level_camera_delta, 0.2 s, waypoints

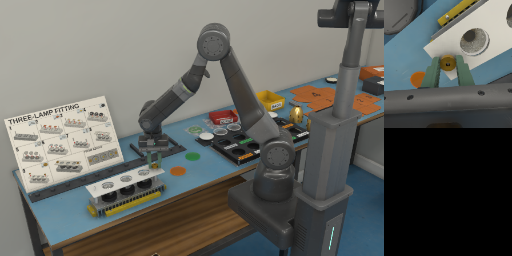R -150 864 1364, 0 100 0, -100 0 -8, 25. Base. Camera 975, 0 46 89, 100 1 0

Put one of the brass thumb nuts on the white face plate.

R500499500500559500491 B500500500
